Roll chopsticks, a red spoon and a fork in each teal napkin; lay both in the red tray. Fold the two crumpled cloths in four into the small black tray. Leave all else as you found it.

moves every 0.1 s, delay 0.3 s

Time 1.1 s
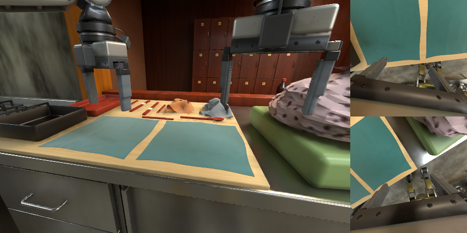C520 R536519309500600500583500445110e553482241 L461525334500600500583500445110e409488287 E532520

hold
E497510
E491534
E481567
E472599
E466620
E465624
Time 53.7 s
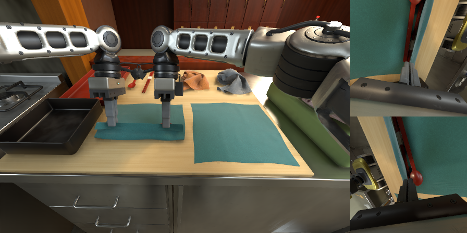C540 R493574325497589455504545589002e550522302 L455575327498589455495455411002e411515296 E500540

R500500508499501502500 L500502507497500501500
R500500506499501502500 L500502506
R500500504499501501500 L500502504499500500500
R500499502
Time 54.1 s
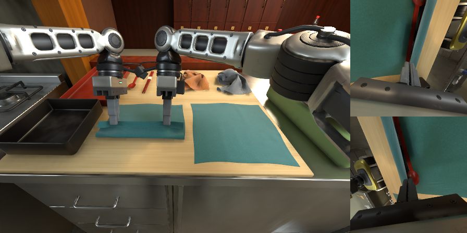C540 R493574328493589454505546589002e549523302 L456575330497587451496451413002e415517299 E500540

hold
hold
hold
hold
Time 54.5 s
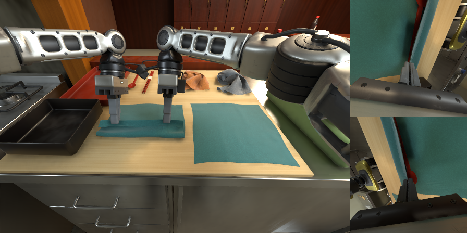C540 R494574329492588454505547588002e548524302 L456576331498587450496450413002e416518299 E500540

R500500500500500500512 L499500500499500500512
hold
L500500500
hold
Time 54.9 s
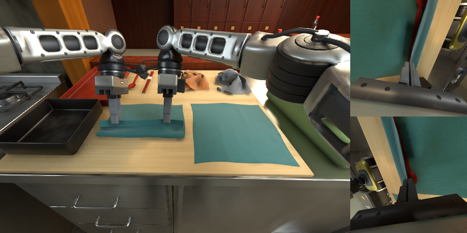C540 R494574329492588454505547588014e548524302 L455576331498586450496450414014e416518299 E500540

hold
hold
hold
R500495503502500500516 L500495503503500500516
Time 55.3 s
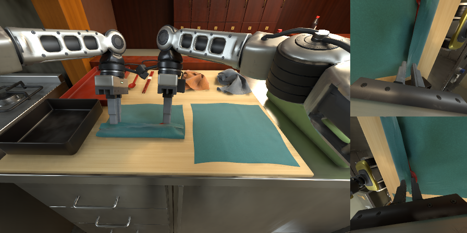C540 R494574329492588454505547588014e548524302 L456576331498586450496450414014e416518299 E500540

R500490506506500501500 L500489506506500500500
R500487510509500501500 L500485510509500500500
R501487513511501501500 L501485513511500500500
R500490516512501501500 L501488516512500500500
R501494518513501502500 L501492519513500499500
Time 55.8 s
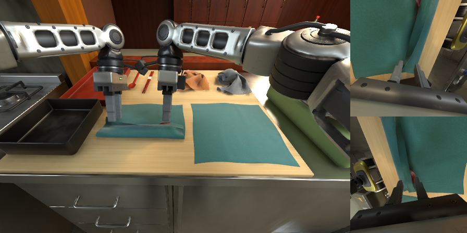C540 R494571331492592461505540592030e549521302 L456572333498590457495457410030e415515298 E500540

R501497521513500502500 L500495522513500499500
R501498522513500502500e505491498 L500496523513500500500e501493497
R500499518511500502500 L501498519511500500500e501494498
R501499513508501502500 L501498513508500500500e500497499
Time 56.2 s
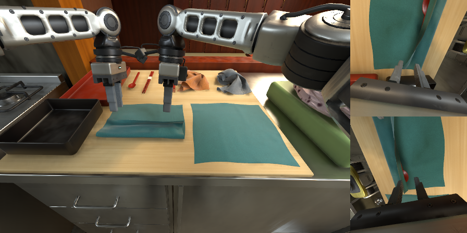C540 R494567340489598481505520598030e552517301 L456568342499597477495477403030e414512297 E500540

R500499507 L500499507e500498499
R500500502
hold
hold
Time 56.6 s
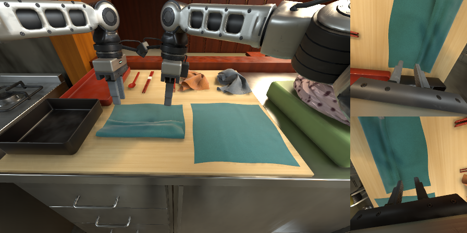C540 R494567345487599490505510599030e554514301 L456567347499599486495486401030e415510296 E500540

R500505507503499497500 L501505506504500500500
R500509514505499493500 L501510514508500500500
R500513518506500492500 L500514518509500499500
R500516518507500492500 L500515518509500499500
R501516513505500495500 L500515513
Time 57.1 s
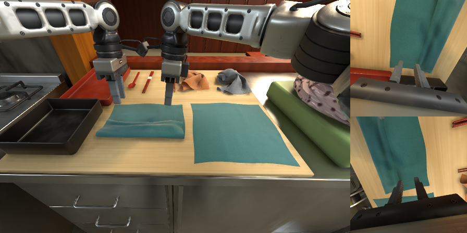C540 R494569348492599494505507600030e550515301 L457569350499600492495491400030e414511296 E500540

R500515506 L500515506502500500500
R500514502 L500515503
R500514501 L500514501
R500511501 L500511501
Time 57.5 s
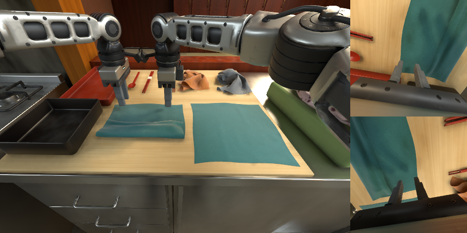C540 R495575353500600500505500600030e545518301 L457575355500600500495500400030e414514297 E500540

R500508501 L500507500
L500503500
L500502500
hold
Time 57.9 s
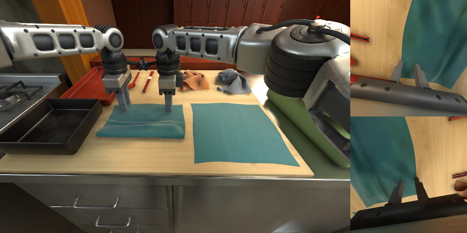C540 R495580354500600500505500600030e545521302 L457580356500600500495500400030e414516298 E500540

hold
R500502500500500500495 L500502500500500500495
hold
R500502500499500500495 L500502500500500500495
hold
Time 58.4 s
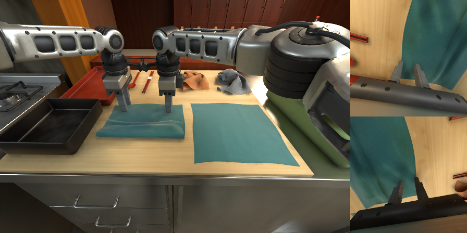C540 R495580354500600500505500600029e545521302 L457580356500600500495500400030e414516298 E500540

R500502500500500500495 L500502500499500500495
hold
R500502500500500500495 L500502500500500500495
hold
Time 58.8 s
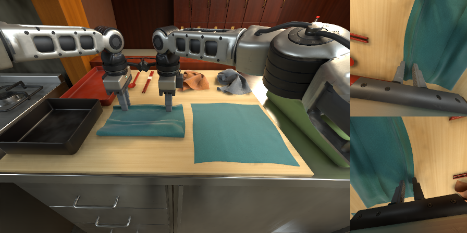C540 R495580354500600500505500600015e545521302 L457580356500600500495500400015e414516298 E500540

R500502500499500500497 L500502500500500500497
hold
R500502499500500500497 L500502500499500500497
hold
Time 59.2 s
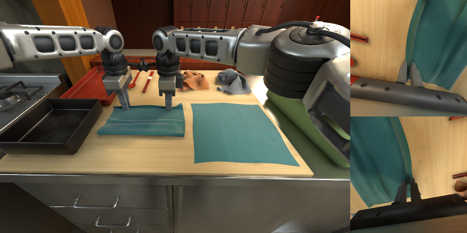C540 R495580354500600500506500600005e545521302 L457580356500600500495500400005e414516298 E500540

hold
hold
hold
R500502500499500500504 L500502500500500500504
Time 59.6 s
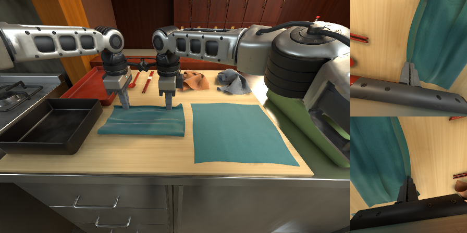C540 R495580354500600501505499600002e545521302 L457580356500600500495500400002e414516298 E500540

hold
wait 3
R500497498 L499497499500500500500e500494498
R500492496501500500500 L499492496501500500500
R500484493502500500500e507484498 L500484493502500500500
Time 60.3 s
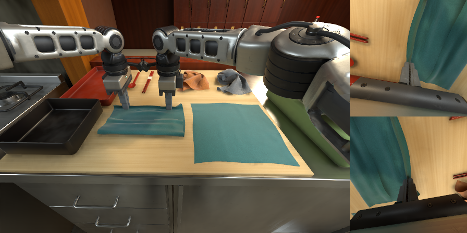C540 R495580354500600500506500600002e545521302 L457580356500600500495500400002e414516298 E500540

R500479491503500500500 L500480491502500500500
R500479489503500499500 L500479489503500500500
R500481487502500500500 L500481486503500500500
R500482483502500500500 L499482482503500500500
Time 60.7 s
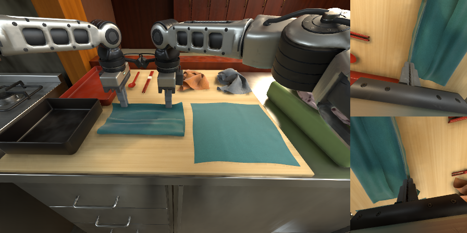C540 R495574351500600503505497600002e548515301 L457574353500600503495503400002e412512296 E500540

R499484479503500500500 L499483480503500500500
R499488477504500500500 L499488478503500500500
R500492477503500500500e513484494 L499493477503500500500
R500496476503500500500 L499496475503500500500
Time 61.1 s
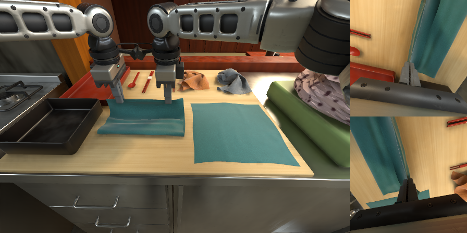C540 R494566343500600508505492600002e553509299 L456566345501600508495508400002e405507290 E500540

R499498475503500499500 L499497474503500500500e486493485
R499499474503500499500 L499499475503500500500e487494485
R499501474503500500500 L499501475503500500500
R499505475503500500500 L500505475503500500500
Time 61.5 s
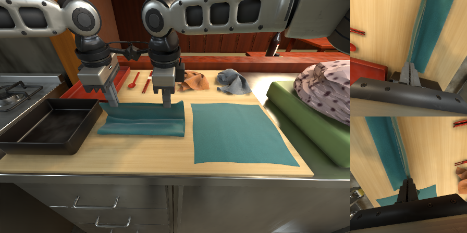C540 R494564332501599513505487599002e559503296 L456564334501599513495514401002e398505284 E500540

R500509476503500500500 L500509476503500500500
R500510477503500500500 L499511477502500500500
R499511478502500500500e500494497 L499511478502500500500
R499512480502500500500 L499511480503500500500
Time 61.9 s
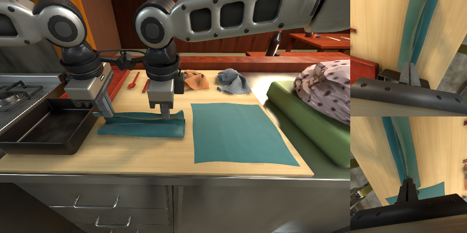C540 R493567321501598518505482598002e561500294 L455566323501598518495518402002e393504279 E500540

R499512481502500500500 L499512481503500500500
R500510484502500500500 L500511484
R500508487502500500500 L500508487501500500500
R500507490 L500507489
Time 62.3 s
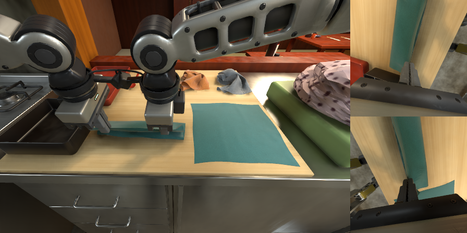C540 R493571314501598521505479598002e561498294 L455571316501598522495522403002e389506275 E500540

R500506491501500499500 L499506491501500500500e497499496
R499504493 L499505494
R499503495 L500502496
L500501497
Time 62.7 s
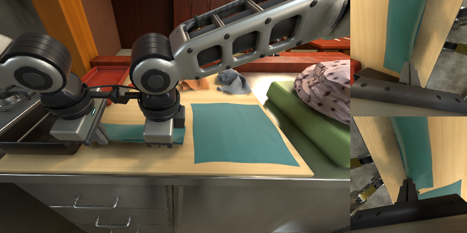C540 R493574309501597523505477597002e560498293 L455574311501597523495523403002e387507274 E500540

hold
hold
hold
R500501500 L500501500
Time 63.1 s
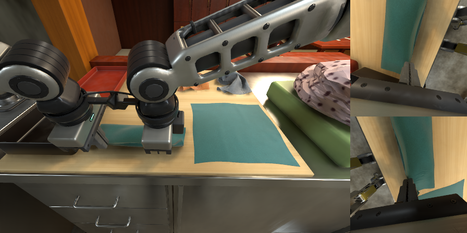C540 R492575308502597524505476597002e560497293 L454575309501597524495524403002e387507274 E500540

R500502499 L500503500
R500504499 L500504499
R500505499 L500504499
R500504499 L500504499
R500503499 L500504499
hold
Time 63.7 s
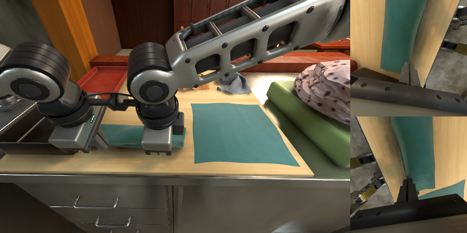C540 R492576307502597524505476597002e559498294 L454576309501597524495524403002e387508274 E500540

hold
hold
R500500500501500500512 L500500500501500500512
hold
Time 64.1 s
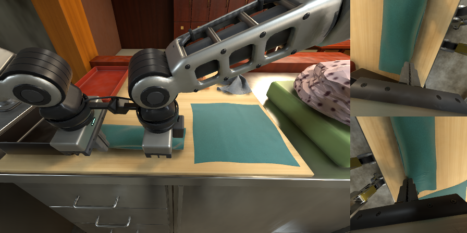C540 R492577307502597524505476597002e559498294 L454577309501597524495524403002e387508274 E500540

hold
hold
hold
hold
hold
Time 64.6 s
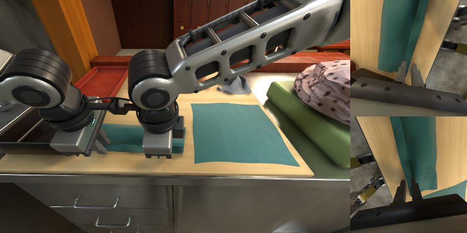C540 R492577307502597524505475597014e559498294 L454577309501597525495525403014e387508274 E500540

R500495497499500500516 L500495497499500500540
R500490494498500500500 L500490494498500500540
R500486493498500501500e504492495 L500486493498500500539
R501484494497500500500 L500484494497501500500
R508482496496500500500 L501481498496501498500
R516482499494500500500 L502481503494501495500
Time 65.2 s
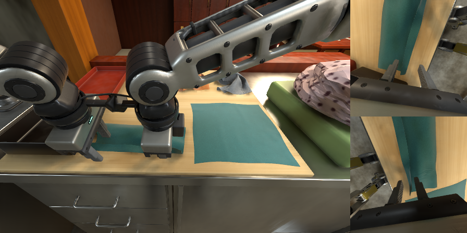C540 R492573305501597522505478597030e560496293 L454573307501597523495523403058e386507273 E500540

R527483501493500500500 L504481508493501492500
R534484502493500500500 L505483510493501490500
R537487501494500500500e539502489 L506489511493501489500
R537490502495500500500e536503488 L506495511494501490500
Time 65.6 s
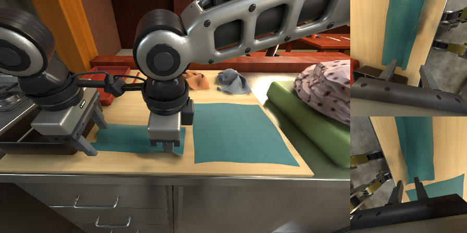C540 R499566304501599515505485599030e569495291 L455565308508599514495515401060e385507271 E500540

R537493503495500500500e535506487 L507498513496501490500
R539494504496500500500e535508486 L509499515496501489500e500505504
R540495505497500500500e534509484 L510500516496500488500
R540495506497500500500e531510484 L511500517497500489500
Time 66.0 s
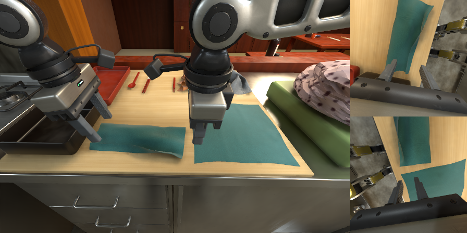C540 R517561305500600506505494600030e585497285 L459562314525597504495506400060e384509272 E500540

R537496506497500499500e527510485 L510501516497500490500
R532497505497500499500e522508486 L509500514498500491500
R523498504 L507500510499500493500
R515499503 L505500506499500496500
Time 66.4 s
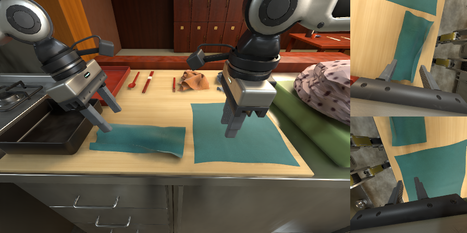C540 R532559307500600502505498600030e599502278 L463562320539592499495501400060e385512275 E500540

R508499501 L502500503499500498500
R502500500
hold
hold
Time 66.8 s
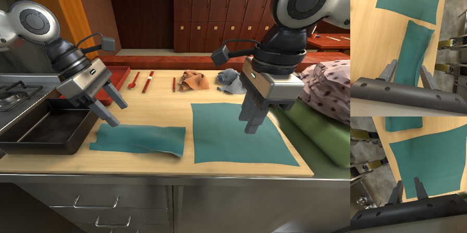C540 R539558307500600500505500600030e603504274 L465562323545589497495500400060e386514276 E500540

L504507502
L507515503500500499500
L510522503
L510524503500500499500
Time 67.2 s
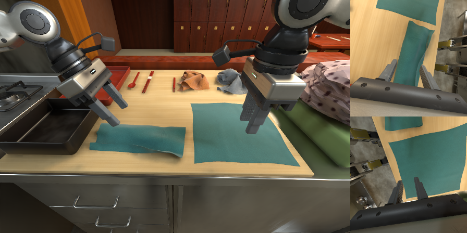C540 R539558308500600500505500600030e603504275 L466563323545589498495500400060e386514277 E500540

L508522502
L505517501e502504504
R500500500 L503514500e502501503
L502513500
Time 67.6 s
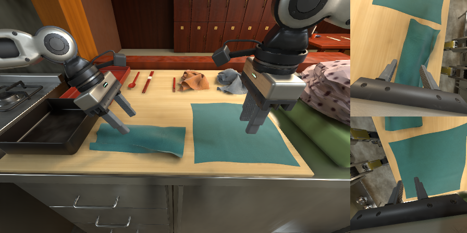C540 R539558308500600500505500600030e603504275 L469572324547588497495500400060e388518280 E500540

L501510500
L500506500
L500503500
hold
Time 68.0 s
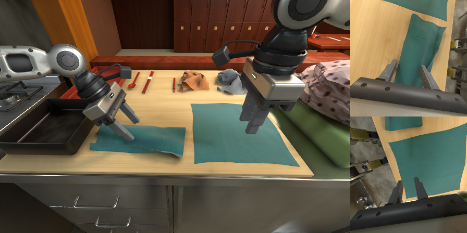C540 R539559308500600500505500600030e603504275 L470578324547588497495500400060e389519281 E500540

hold
hold
L500500500500500500496
hold
L500500501500500500496
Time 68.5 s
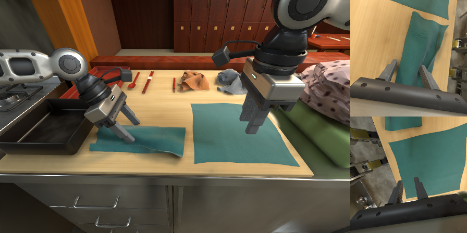C540 R539559308500600500505500600030e603504275 L470579324547588497495500400060e389519281 E500540

hold
L500500500500500500496
hold
L500500500501500500496
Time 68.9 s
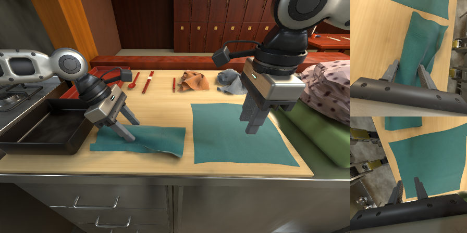C540 R539559308500600500505500600030e603504275 L470579324547588497495500400052e389519281 E500540

hold
L500500500500500500496
hold
L500500500500500500496
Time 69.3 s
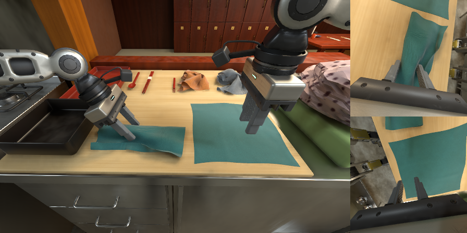C540 R539559308500600500505500600030e603504275 L470579324547588498495500400045e389519281 E500540

hold
hold
L501501502500500500496
hold
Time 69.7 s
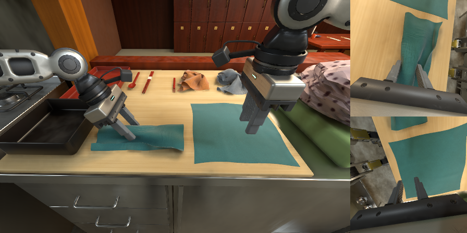C540 R539558308500600501505499600030e603504275 L470579324547588498495500400039e389519281 E500540

L500500500500500500496
hold
L500500500500500500496
hold
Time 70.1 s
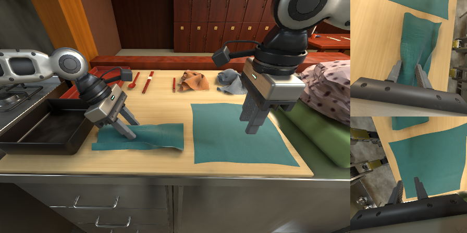C540 R539559308500600500505500600030e603504275 L471579324547588498495500400037e389519281 E500540

hold
hold
hold
hold
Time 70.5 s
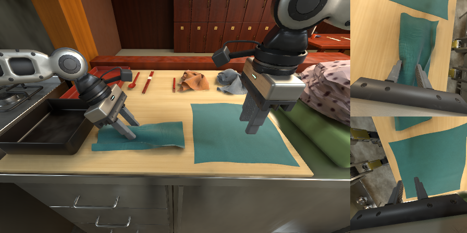C540 R539559308500600500505500600030e603504275 L471579324547588497495500400038e389519281 E500540

hold
hold
hold
hold
